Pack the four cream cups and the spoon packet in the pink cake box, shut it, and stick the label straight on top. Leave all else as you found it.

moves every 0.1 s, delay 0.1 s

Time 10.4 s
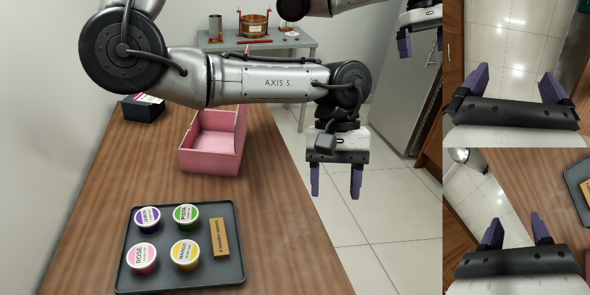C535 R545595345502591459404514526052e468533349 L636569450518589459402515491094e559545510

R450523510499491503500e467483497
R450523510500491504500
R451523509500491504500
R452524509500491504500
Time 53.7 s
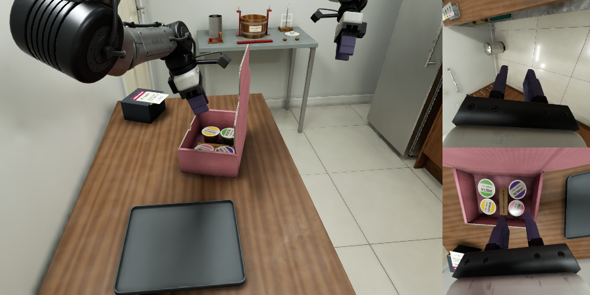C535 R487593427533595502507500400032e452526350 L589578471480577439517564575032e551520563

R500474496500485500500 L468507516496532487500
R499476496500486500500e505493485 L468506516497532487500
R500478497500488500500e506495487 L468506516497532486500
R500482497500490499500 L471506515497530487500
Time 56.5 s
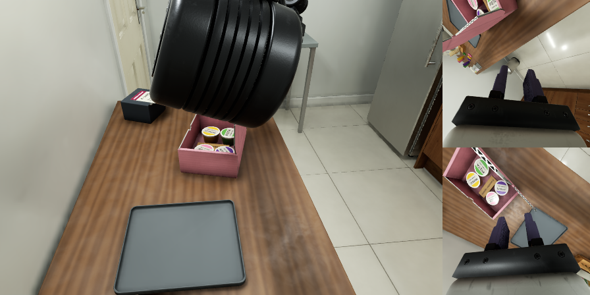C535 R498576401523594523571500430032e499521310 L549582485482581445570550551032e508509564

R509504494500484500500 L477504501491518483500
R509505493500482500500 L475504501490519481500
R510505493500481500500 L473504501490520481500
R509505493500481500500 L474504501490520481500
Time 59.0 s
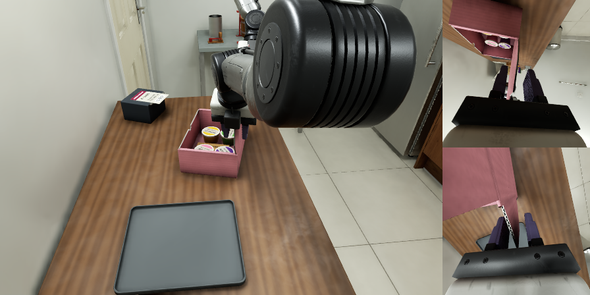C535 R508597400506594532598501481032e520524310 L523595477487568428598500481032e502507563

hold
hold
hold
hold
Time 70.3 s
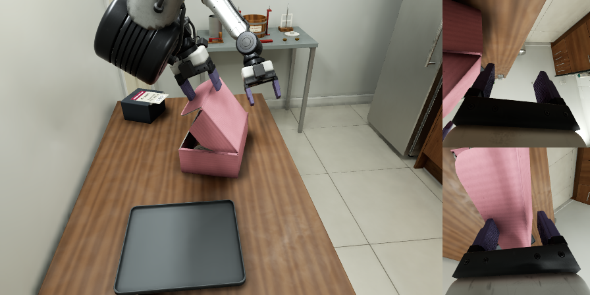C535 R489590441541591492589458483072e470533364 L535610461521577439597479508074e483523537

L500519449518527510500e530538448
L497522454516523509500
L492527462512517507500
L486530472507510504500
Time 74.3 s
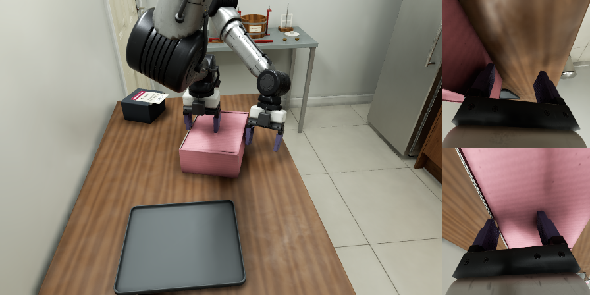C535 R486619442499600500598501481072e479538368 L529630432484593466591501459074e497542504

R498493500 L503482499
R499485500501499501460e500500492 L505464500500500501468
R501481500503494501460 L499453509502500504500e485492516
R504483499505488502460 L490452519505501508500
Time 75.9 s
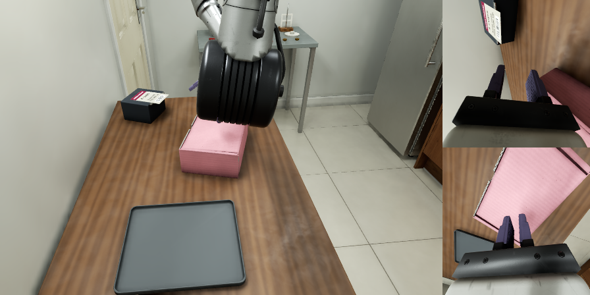C535 R499604431478595524581504558013e505541341 L476610480418557509554581476042e481529526

R515492487507483503500 L455510530511501519500
R513493489505486502500 L465508524509501515500
R507496494503492501500 L480504515505501508500
R502498498 L492501505502500503500
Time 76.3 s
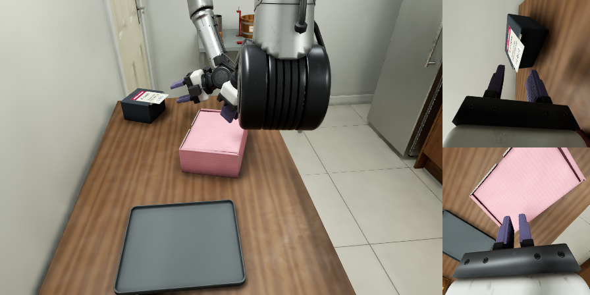C535 R505600426470592526567501575013e516539334 L459614492407532518531594489042e481530523

hold
R500500500500500500500
hold
hold
R500501500
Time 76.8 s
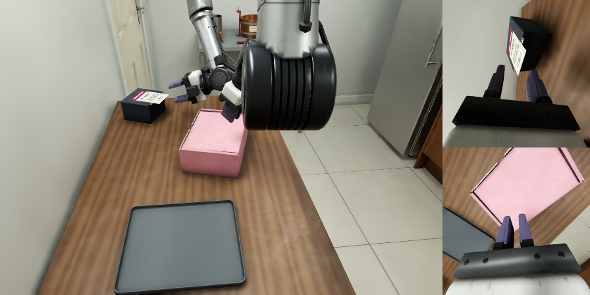C535 R505600425469591527566500575013e518539333 L458614493407531518530595490042e481530523

R500501499
hold
hold
hold
L488505501500501500500
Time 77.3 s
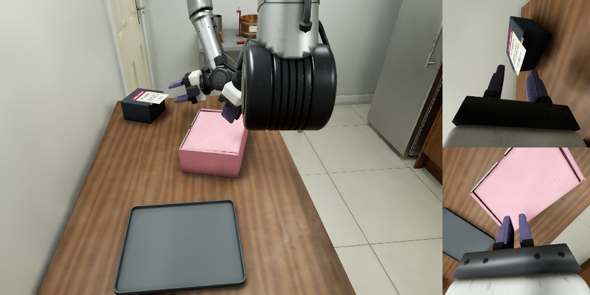C535 R505600425469591527566500575013e518539333 L458614493407532518530595490042e481530523

L476509503
L470510504
L474508504
L485505503
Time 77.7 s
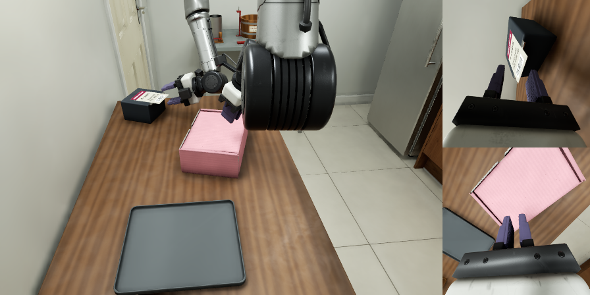C535 R505600425469591527566500575013e518539333 L450617494407531518530595490042e480530521

hold
hold
L501500500500500500460
L500500500500500500460
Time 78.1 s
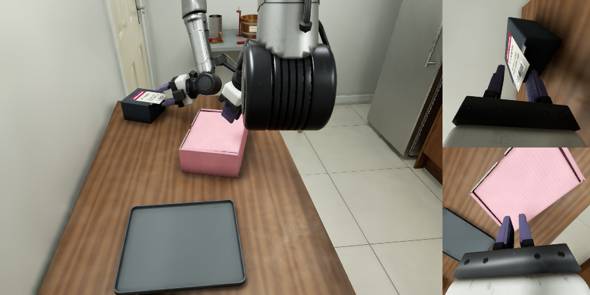C535 R505600425469591527566500575013e518539333 L446618495407532518530595490042e479530520

L500500500500500500460
hold
hold
L500500500500500500465
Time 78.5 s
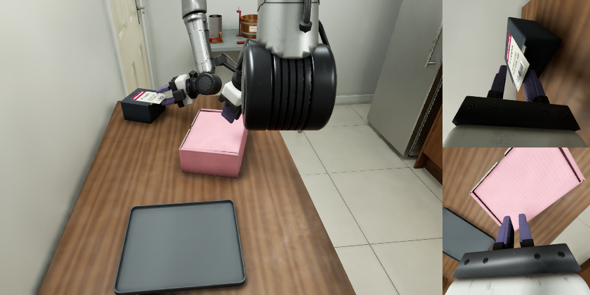C535 R505600425469591527566500575013e518539333 L446618495407532518530595490030e479530520

hold
hold
hold
hold
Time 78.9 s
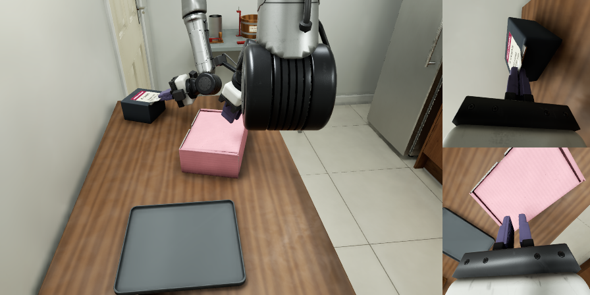C535 R505600425469591527566500575013e518539333 L446618495407531519530595490000e479530520

hold
hold
R502496503500509500500 L502485499500500500500
R505491505500519500500 L505468498500500501500
R506488507500525500500 L513454495501498503500
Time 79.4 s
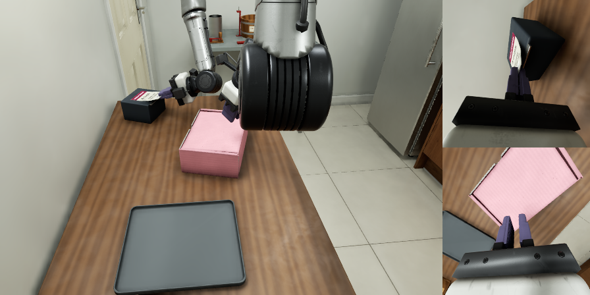C535 R506599426472591529572500569013e517539333 L447614494407531519530595490000e478529521

R506487507500526500500 L525452490502495505500
R507487507500527500500 L541463482501486505500
R507487506500528500500 L552479475500476504500e514503513
R507487506500528499500 L559492471500469503500e521509510
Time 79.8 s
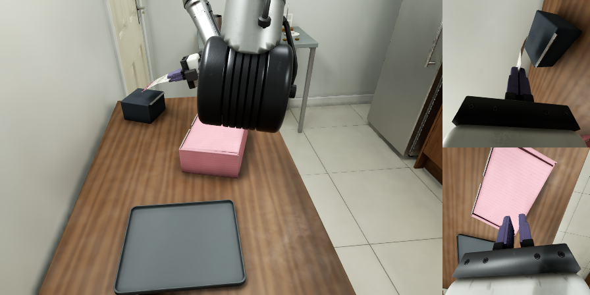C535 R508594429484591538593501538013e506537332 L459598489404526506526596495000e475523529

R507487507500528499500 L563499470500466502500
R506487506499527500500 L563503468500464501500
R507487505500527500500 L564504468500464500500
R507487506500527500500 L565504469500464500500
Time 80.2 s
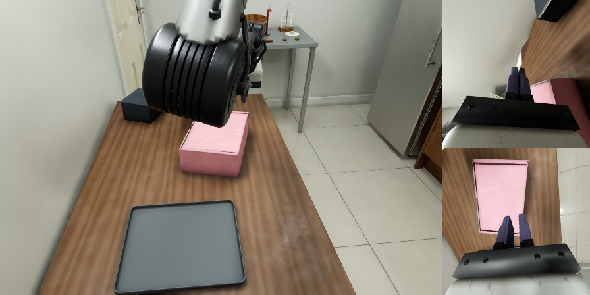C535 R511588431500592540600501499013e492535333 L484597476411524461523597507000e481526530

R507487506500528500500 L566503469499464500500
R506487506499528500500 L566503469499464500500e501513471
R506487505499527499500 L566504471500465500500e501513468
R506488504500525499500 L560504474500468500500e501511469
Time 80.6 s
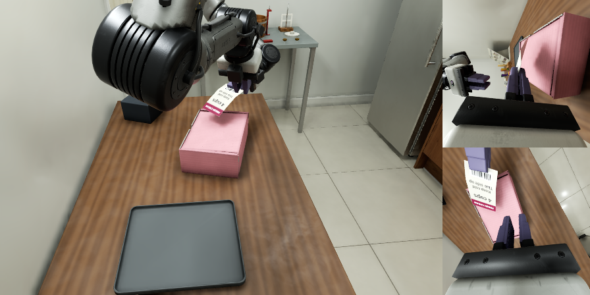C535 R514583433515592537592501460013e478532340 L511599464441524423517597517000e482531521

R505490503500521499500 L550503480500474500500
R503494502500513500500 L530501488500484500500
L512500495
hold
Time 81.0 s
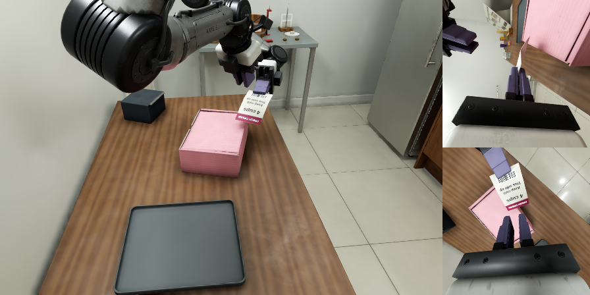C535 R516579434525592532579500438013e468528347 L528600457467524409511597521000e483535511

hold
R500500500
hold
B500500501
B500500506
B500500512
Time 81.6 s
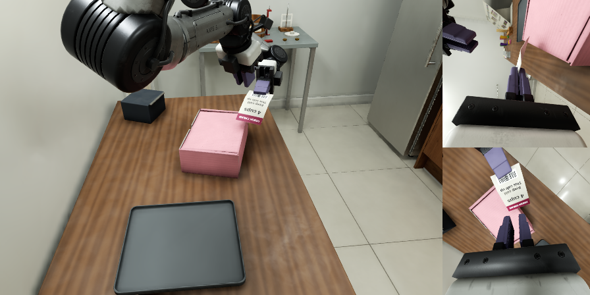C535 R516579434524592532579500438013e468528347 L528600456467524409511597522000e482535511

B500499519
B500499526
B500498533
B500498539
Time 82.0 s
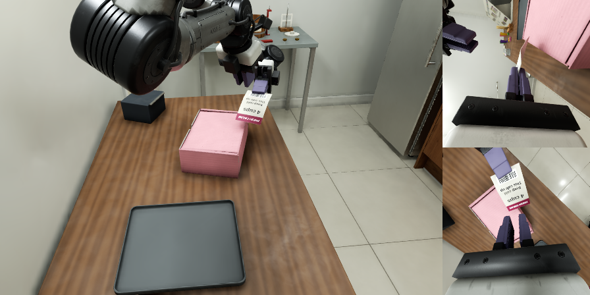C535 R516579434523592533582500442013e472528345 L527600457472524407510597522000e479535509

B500498545
B500498551
B500497556
B500497561
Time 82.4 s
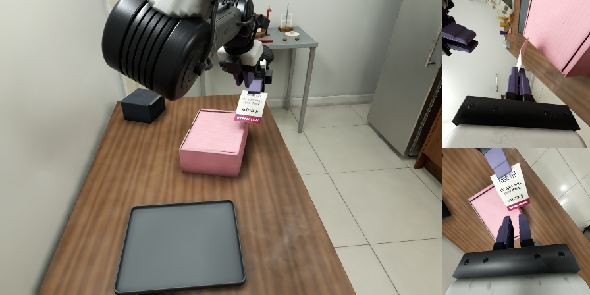C535 R515579434518592536588500453013e483528340 L523600458484524404507597523000e469535503

B500496566
B500496571
B499496575
B498496578
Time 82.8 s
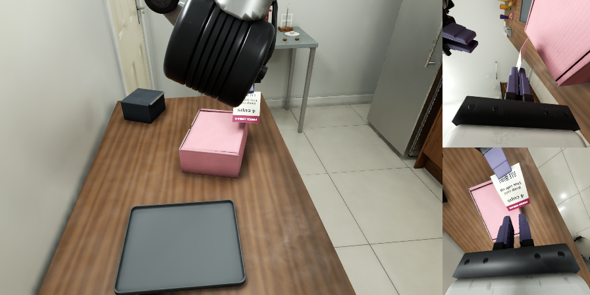C535 R515579433512592538596500471013e501528334 L518600458502524403503597524000e457535492

B499495581
B499495584
B498495586
B497495588
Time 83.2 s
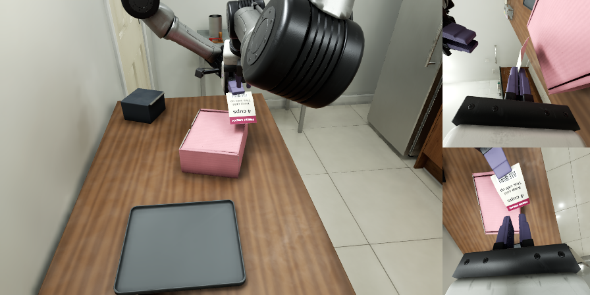C535 R514579432502592540600500494013e524528333 L512600457524524406497597524000e443535476

B497495589
B497495589
B497496589
B496496588
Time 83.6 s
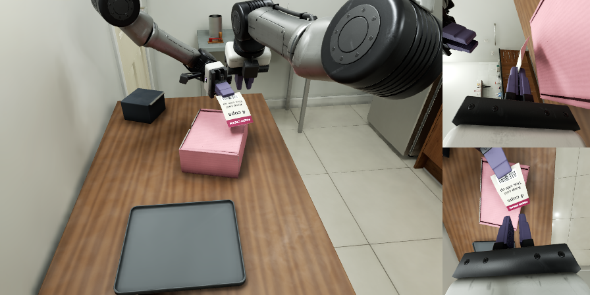C535 R513579430492592539598500519013e547528336 L504600453547524415491597523000e434535454

B496496588
B496496586
B496497584
B496498581
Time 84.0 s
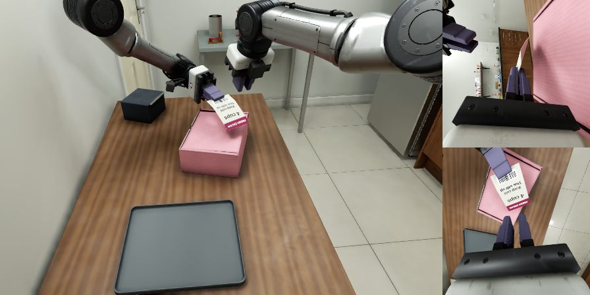C535 R512579427482592536590500543013e569528346 L498600448567524430486597520000e429535431

B496498578
B496498575
B496498571
B497499567
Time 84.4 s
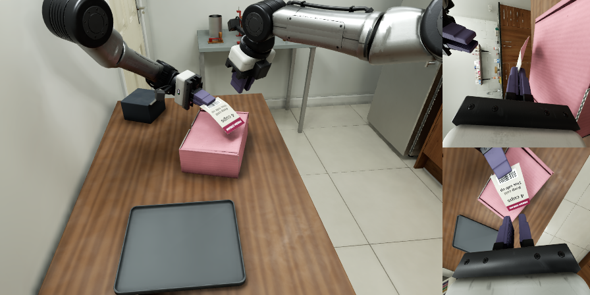C535 R511579425475592531578500563013e585528359 L492600442581524447482597516000e429535410

B497499562
B497499557
B497499551
B498500546
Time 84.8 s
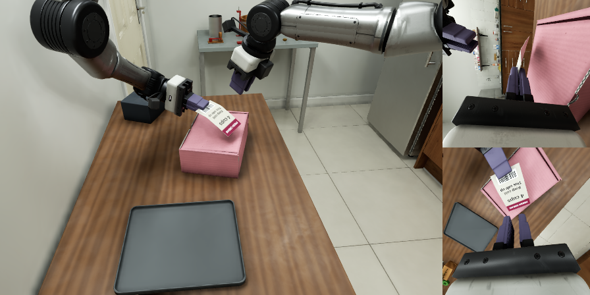C535 R510579424469592526565500576013e595528371 L489600437590524463479597512000e432535394

B499500539
B499500533
B499500527
B499500520
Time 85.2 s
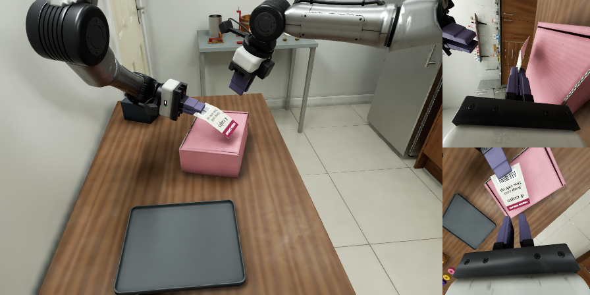C535 R510579423467592522556500583013e600528381 L487600433593524474478597510000e436535384

B499500513
B499500506
hold
hold
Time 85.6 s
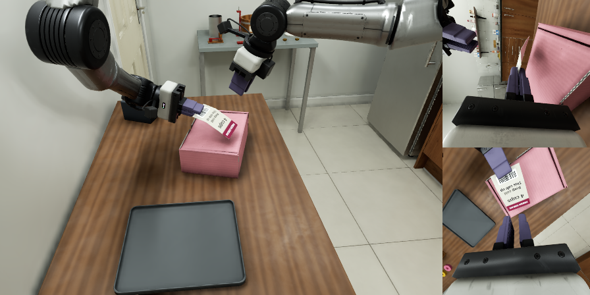C535 R510579422466592521552500585013e602528384 L486600431594524478477597509000e438535380

hold
hold
R497512502500503500500 L502500506500497500500
R494525504500506500500 L504501513500494500500
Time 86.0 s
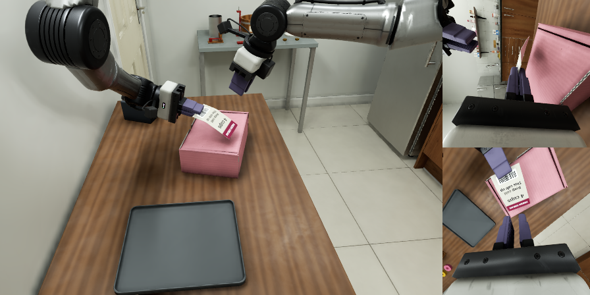C535 R510580422466592521552500585013e602528384 L486600432594524478477597509000e438535380

R492534506500508500500 L505501517500492500500
R493535506500509500500 L505501517500492500500
R493533506500508500500 L505501515500492500500
R494527505500507500500 L503501513500493500500
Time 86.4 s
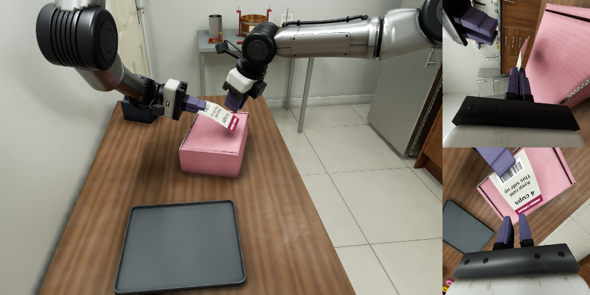C535 R507594424468592525562500578013e596530384 L489600438596524488477597506000e441536381

R496516503 L502501509
L501500504500498500500
L501500500
hold
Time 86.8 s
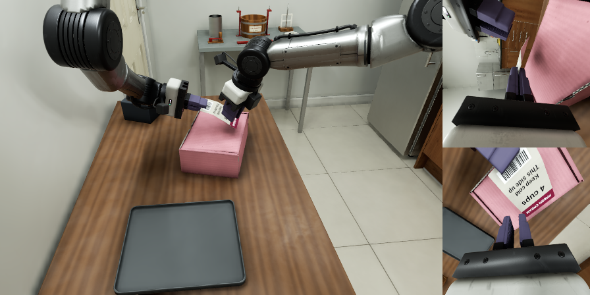C535 R505599425470592526566500575013e591532384 L489600442597524494476597505000e443537382

hold
hold
L498510501500500501500
R500502502 L496520501500500503500
R498509513 L495524502501501504500
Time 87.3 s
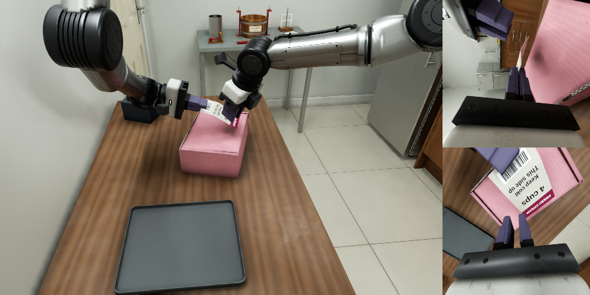C535 R505599425470592526565500576013e591532384 L489602441597525494476597505000e443537382

R496517525 L494524501501501504500
R495523533 L493524502501500504500
R495526533 L494523501500500503500
R497526524 L497514501500500502500
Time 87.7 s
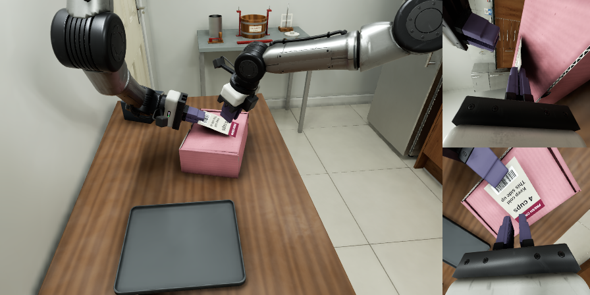C535 R504605434469592526565500576013e589536391 L487612442595530494471595506000e443540388

R498524514e492509516
R499520504e494505510 L500500500
R500516501e496503506
R500509500e497501503
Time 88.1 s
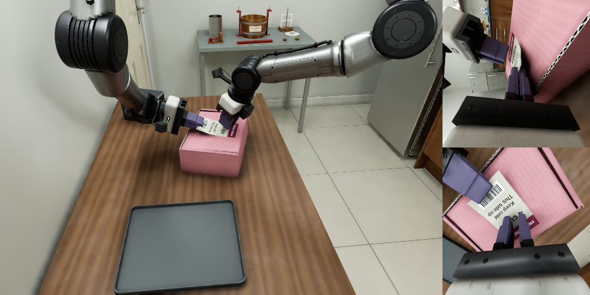C535 R503615441470592526565500576013e585540398 L486615442595531494469595506000e443541390

Re499501501
hold
hold
L500500500500500500512
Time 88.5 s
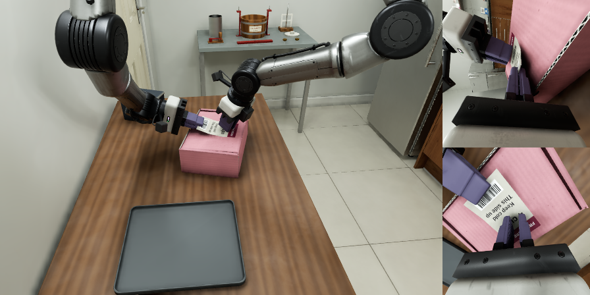C535 R503617441470592526565500576013e585540398 L486615442595531494469595506000e443541390

hold
hold
hold
L497499500
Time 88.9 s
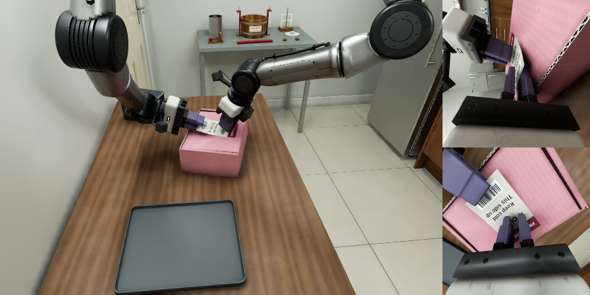C535 R503617441470592526565500576013e585540398 L486615442595531494469595506012e443541390

L483497503
L469494508500499501538
R500500500 L466489516500494504500
R500497500 L474486521500490507500
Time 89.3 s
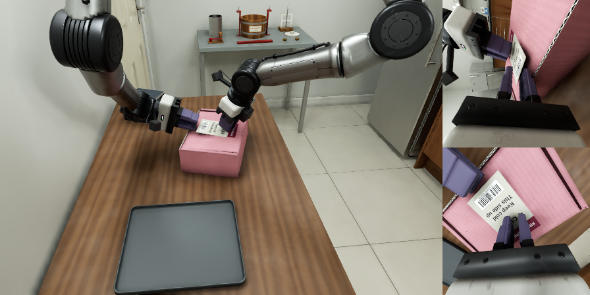C535 R503617441470592526565500576013e585540398 L480614444595532494469595506021e439540390

R496493500 L484485523499487509500
R490491502501501500500 L493484523499486510500
R480494504 L498484523499485510500
R475499504500500500500 L499485522500485510500e517495485
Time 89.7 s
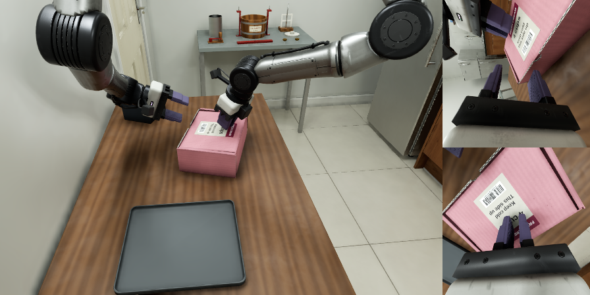C535 R501615441470592527566500575013e584540398 L472608453590543509457590499050e438538385

R479504504 L498485522500485510500
R490508502 L499485522500485509500
R497509500 L499485522499485509500
R500508500 L499485521499486509500
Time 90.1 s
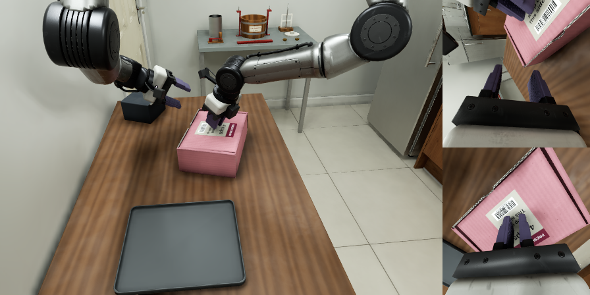C535 R493616443470592527566500575013e576542400 L472602462579555527446583488050e444536379

R501505500 L499490513500491506500
hold
hold
hold
